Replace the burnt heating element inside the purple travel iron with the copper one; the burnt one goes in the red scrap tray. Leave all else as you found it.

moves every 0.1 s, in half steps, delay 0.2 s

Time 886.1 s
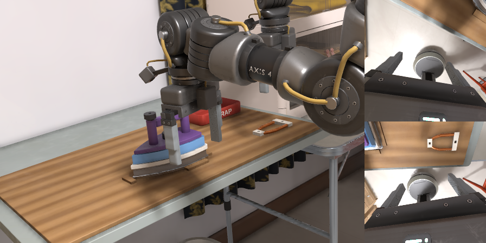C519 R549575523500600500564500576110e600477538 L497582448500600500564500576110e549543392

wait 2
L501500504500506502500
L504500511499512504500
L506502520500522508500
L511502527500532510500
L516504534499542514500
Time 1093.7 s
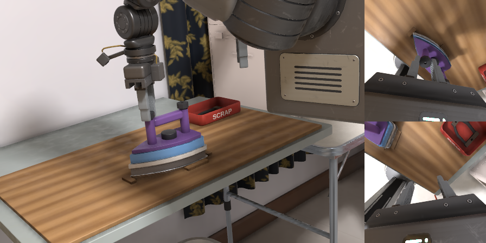C519 R531565548500600500503500600060e577474583 L472581503500600500527500596028e460472454

L500498498500482500510
L500498498500460500500
L500498498500422500500
L500500500500392500500
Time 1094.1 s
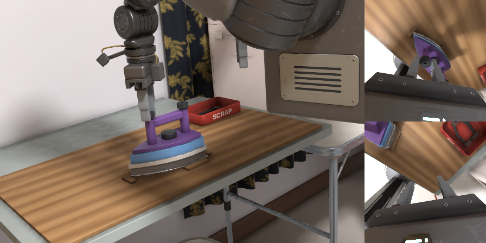C519 R531565548500600500503500600060e577474583 L472581503500600500515500599038e459473454

L500502500500372500500
L500502500500370500500
L500500500500370502500e485520495
L500498500500368502500
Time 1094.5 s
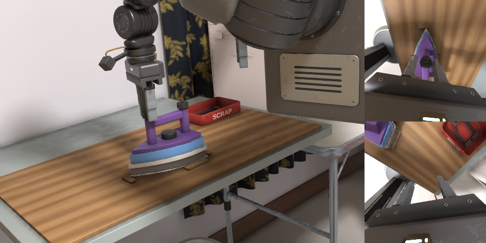C519 R531565548500600500503500600060e577474583 L472581503501600500441501581038e455478453

L500500500500370502500
L500500500502370500500
R500500500 L500500500502368500500e487522493
L500500500500368500500
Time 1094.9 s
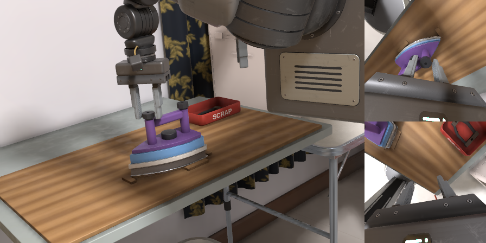C519 R531565548500600500503500600060e577474583 L472581503500600500400500505038e452483452

L500500500500368500500
L500500500500368500500
L500500500500368500500e490522498
L500500500500368500500e496508499
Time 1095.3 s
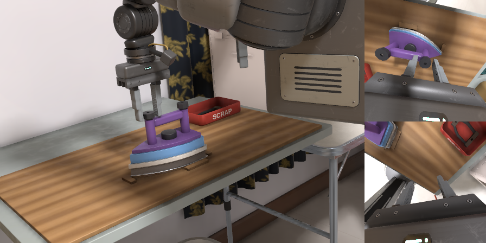C519 R532565548500600500503500600060e577475583 L472581503500600500434500425038e450487451

L500500500500368500500e502494500
L500500498500370500500
L500498498500368500500e502496500
L500500500500370500500
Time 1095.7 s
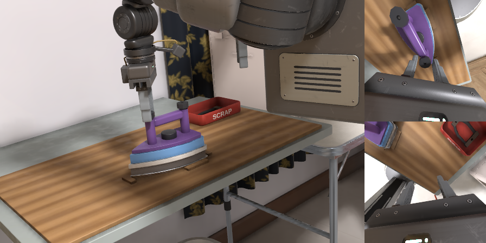C519 R532565548500600500503500600060e577475583 L471581503500600500517500401038e449489451

L500500500500370500500e500504502
L500500500500370500500e502498502
L500500500500368500500
L502500500500370500500e502496500
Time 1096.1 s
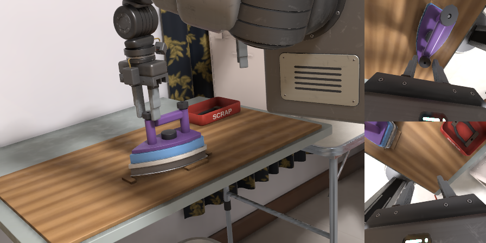C519 R531565548500600500503500600060e577474583 L471581503500600500587500451038e449489451

L500500500500370500500e502496500
L500498500500376500500
L500500498500416500500
L500500498500462500500
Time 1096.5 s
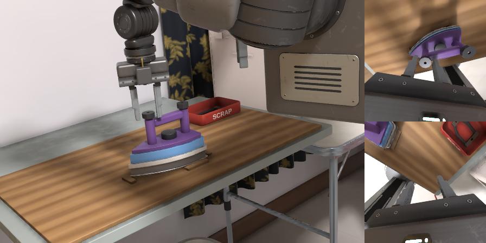C519 R531565548500600500503500600060e577474583 L471581503500600500594500535038e449489451

hold
hold
L502500500500518500462
L500500500500540500500e504488501
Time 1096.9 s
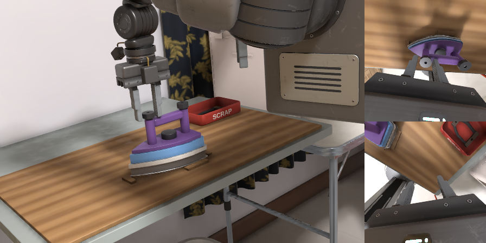C519 R531565548500600500503500600060e577474583 L471581503500600500587500550038e449490451

L500500500500578500500
L500500500500608500500
L500500500500628500500e510476502
L502500500500632500500
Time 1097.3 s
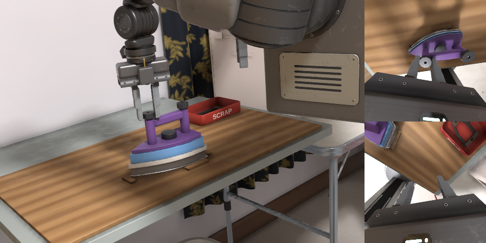C519 R531565548500600500503500600060e577474583 L471581503500600500600500506028e450488451

L502500500500632500500
L502500500500630500500e515474505
L502500500500630500500
L504500501498632500500
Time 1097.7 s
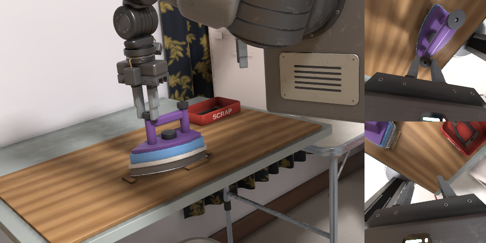C519 R531565548500600500503500600060e577474583 L471581503500600500567500426028e452483451

L504500499498630500500e517476507
L504500499498632500500
L502500498498632500500
L502500498498634500500e521474508
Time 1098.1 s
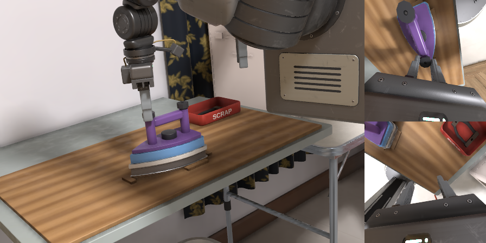C519 R531565548500600500503500600060e577474583 L471581503500600500486500401028e455478453

L503500496498632500500e517480507
L503500496498632500500e507490503
L503500496500630502500e500500500
L501500496500634502500e500504502
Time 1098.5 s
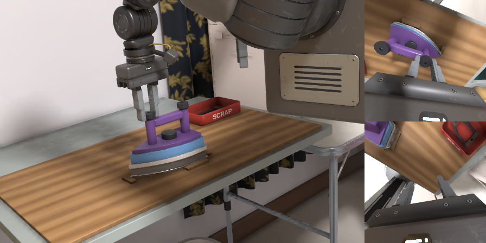C519 R531565548500600500503500600060e577474583 L471581503500600500414501449028e457474453

L501500496500632502500
L500500498498632502500e502500502
L498500498498632502500
L498500498500630502500e498504500
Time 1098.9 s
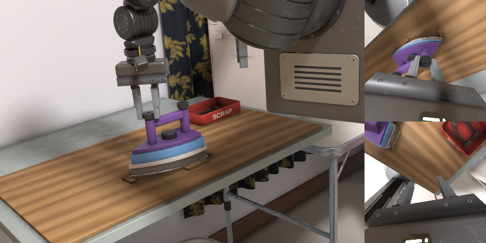C519 R532565548500600500503500600060e577474583 L472581503500600500407500536028e458474454

L498500498500630502500
L498500498500632500500e496502497
L498500498500632500500
L496500497500622500500
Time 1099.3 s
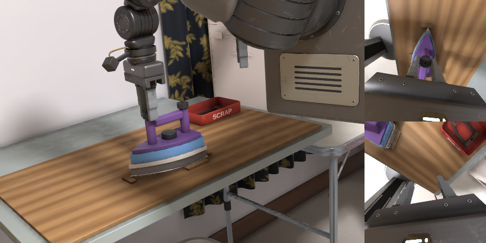C519 R532565548500600500503500600060e577474583 L472581503500600500469501595028e458474454

L496500499500582500500
L496498499502536500500
hold
hold
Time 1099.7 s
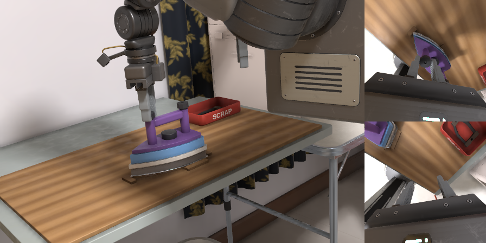C519 R532565548500600500503500600060e577474583 L472581503500600500526500596028e459473454

hold
L498498500502482500510
L498498500502458500509
L498498500500422500500
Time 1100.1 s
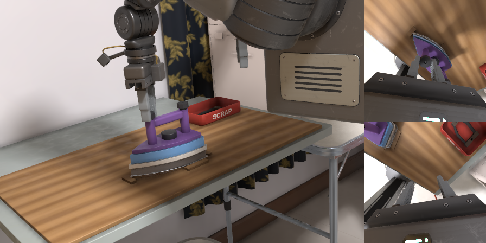C519 R532565548500600500503500600060e577474583 L472581503500600500524500597028e459473454

L498500500500392500500
L500500500500376500500
L500500502502374502500
L500500502502372502500
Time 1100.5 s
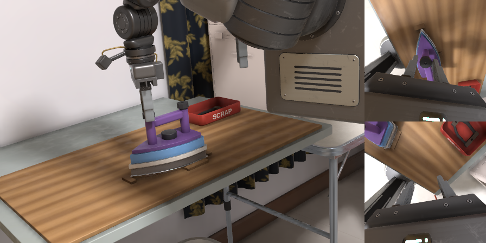C519 R531565548500600500503500600060e577474583 L471581503501600499460501592037e456477453

L500500500500370500500
L500500498500370500500e485524495
L500500500500372500500
L500500500500372500500
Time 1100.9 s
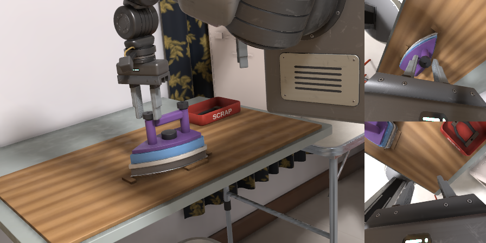C519 R531565548500600500503500600060e577474583 L471581503500600500404500529037e453482452

L500500500500372500500e489520496
L500500500500372500500
L502500500500370500500
L502500498500372500500
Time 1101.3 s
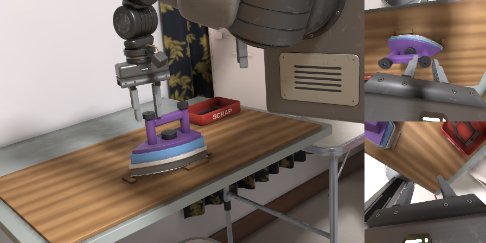C519 R531565548500600500503500600060e577474583 L471581503500600500416500445037e450486451

L500500498500370500500e496512499
L498500500500370502500e502496500
L500500500500372500500
L502500500500372500500e502500502
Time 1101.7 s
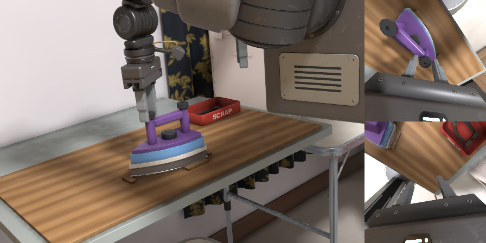C519 R531565548500600500503500600060e577474583 L471581503500600500488500401037e449489451

L500500500500370500500e502494500
L500500500500372500500
L500500498500372500500e500500500
L500500500500372500500e500500500
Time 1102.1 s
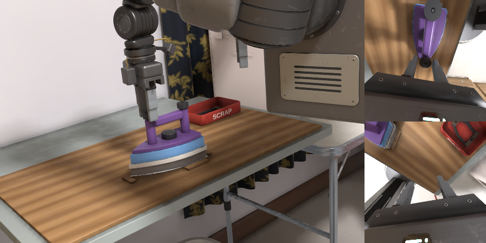C519 R531565548500600500503500600060e577474583 L471581503500600500569500427037e449489451

L500498500500372500500e504490501
L502500500500372500500e500500500
L500500500500380500500
L500500500500420500500
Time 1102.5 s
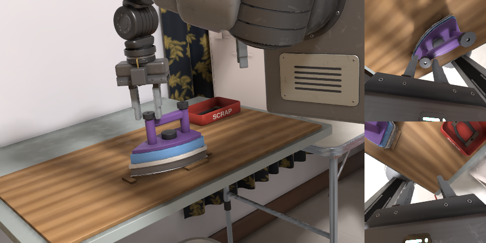C519 R531565548500600500503500600060e577474583 L472581503500600500600500505037e449488451

L498500500500464500500
hold
hold
hold
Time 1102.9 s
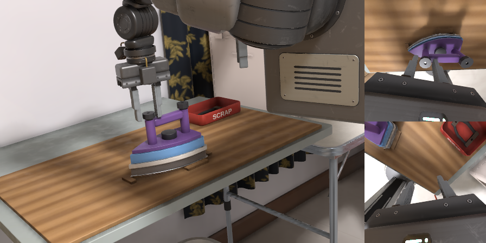C519 R531565548500600500503500600060e577474583 L471581503500600500591500540037e449490451

L502500498500518500463e502488498
L500500498500540500500
L500498500500578500500
L500500500500606500500
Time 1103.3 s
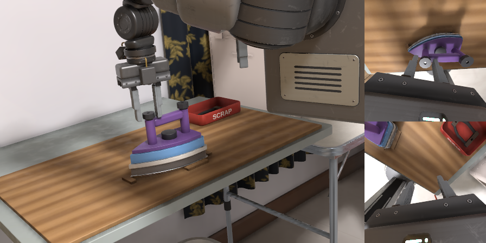C519 R531565548500600500503500600060e577474583 L471581503500600500596500529034e449489451

L500500500500622500500e510476502
L500500500500626500500
L500500500500630500500
L500500500500628500500e513476505
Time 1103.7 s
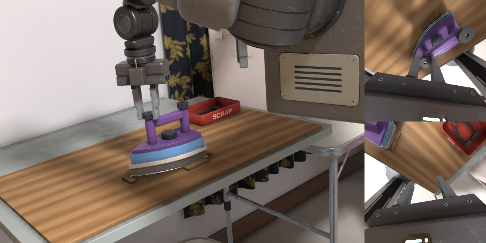C519 R531565548500600500503500600060e577474583 L471581503500600500589500455026e451485451

L500500500500630500500
L500500500500628500500
L500500500500628500500e517474505
L500500500500630500500
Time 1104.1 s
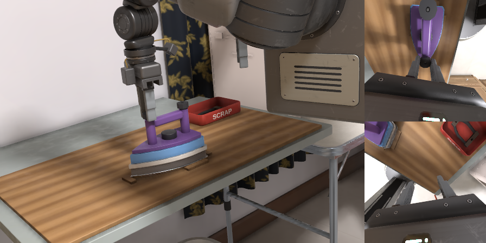C519 R532565548500600500503500600060e577474583 L471581503500600500523500403026e453481452

L500500500500630500500
L500500500500628500500
L500500500500628500500
L500498498500628500500e507490503
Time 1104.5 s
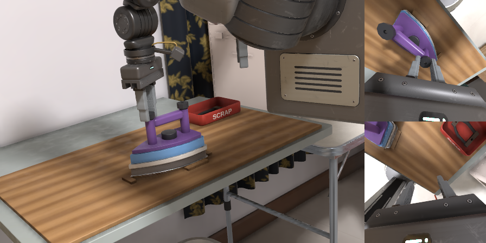C519 R532565548500600500503500600060e577474583 L471581503500600500441500419026e457476453

L500498498500630500500
L500498498500628500500e500500500
L500498498500630500500
L500498498500628500500e494506497
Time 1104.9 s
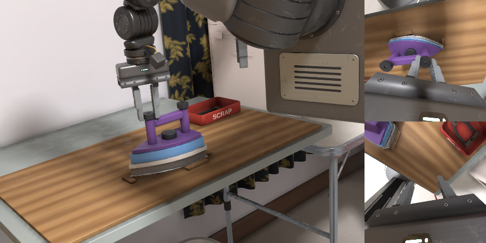C519 R531565548500600500503500600060e577474583 L472581503500600500400500494026e458474454

L500498498500630500500
L500498500500628500500e496504499
L500498500500628500500
L500498500500622500500e502498500
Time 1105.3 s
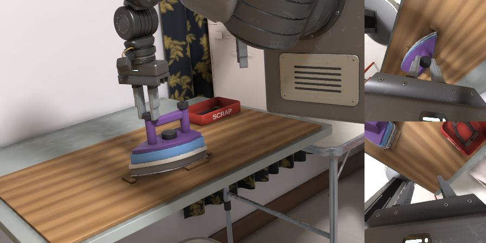C519 R531565548500600500503500600060e577474583 L472581503500600500430500571026e458475454

L500498500500586500500
hold
hold
hold
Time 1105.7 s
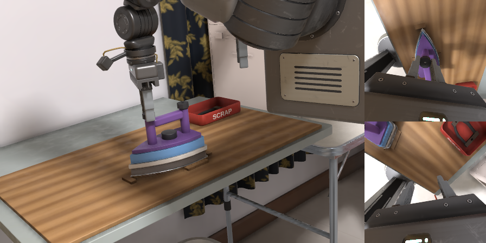C519 R531565548500600500503500600060e577474583 L472581503500600500478500597026e458474454

L500498500500506500534
hold
hold
hold
hold
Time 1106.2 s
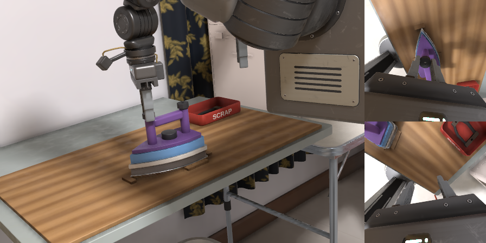C519 R531565548500600500503500600060e577474583 L472581503500600500479500598040e458474454

hold
L500498498
L500486498
L496468497
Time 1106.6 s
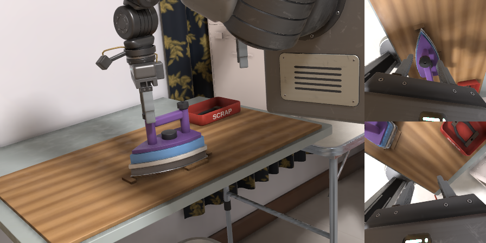C519 R531565548500600500503500600060e577474583 L472581503500600500480500598060e458474454

L486448487
L471436472
L454438454
L441450446e469474427
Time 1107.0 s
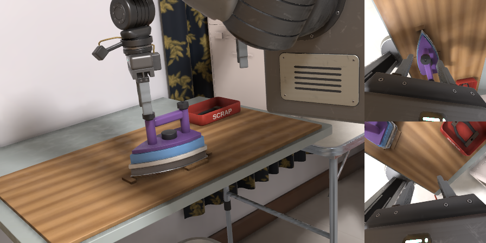C519 R532565548500600500503500600060e577474583 L469572501500600500480500598060e458468448

L438458441500498500500e464488424
L441462446e469490429
L455472457
L469480470
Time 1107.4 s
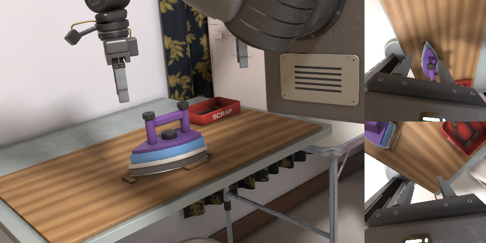C519 R531565548500600500503500600060e577475583 L457563490500600500480500598060e452464434

L485488485
hold
hold
hold
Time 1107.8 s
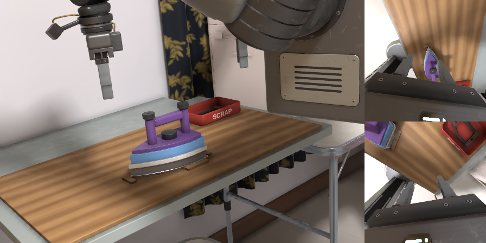C519 R532565548500600500503500600060e577474583 L453560486500600500480500598060e451463429

hold
hold
hold
hold
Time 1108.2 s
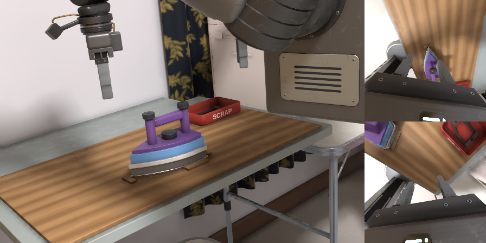C519 R531565548500600500503500600060e577474583 L453560486500600500480500598060e451462429

hold
hold
L500500500
hold
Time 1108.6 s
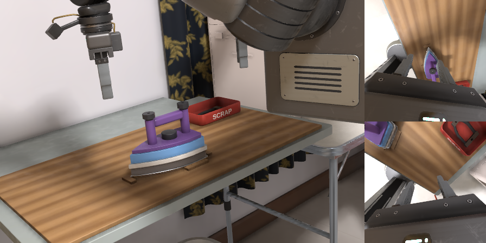C519 R531565548500600500503500600060e577474583 L453560486500600500480500598060e451463429

done
